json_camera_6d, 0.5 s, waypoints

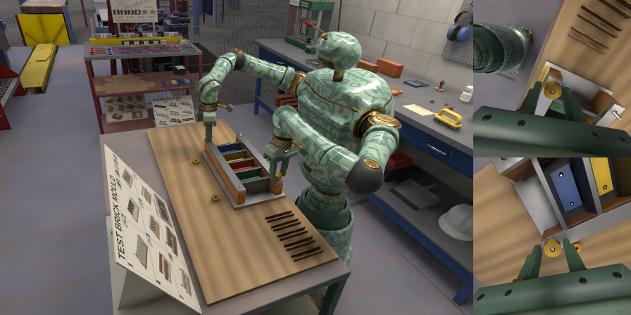R -115 -86 1226, -5 84 54, 17 54 -82, 39. L 142 58 1031, -5 84 54, -82 27 -50, 39. Base. Camera 1564, 5 -84 -54
{"right": {"position": [-0.115, -0.086, 1.226], "rotation": [0.984, -0.050, 0.174, 0.173, 0.540, -0.824], "gripper": 0.039}, "left": {"position": [0.142, 0.058, 1.031], "rotation": [0.572, 0.463, -0.677, -0.819, 0.274, -0.504], "gripper": 0.039}, "base": [0.000, 0.000, 0.000]}

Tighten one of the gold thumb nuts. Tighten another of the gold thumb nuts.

{"right": {"position": [-0.114, -0.086, 1.226], "rotation": [0.997, 0.011, 0.079, 0.061, 0.541, -0.839], "gripper": 0.020}, "left": {"position": [0.142, 0.057, 1.031], "rotation": [0.477, 0.491, -0.729, -0.878, 0.220, -0.426], "gripper": 0.020}, "base": [0.000, 0.000, 0.000]}
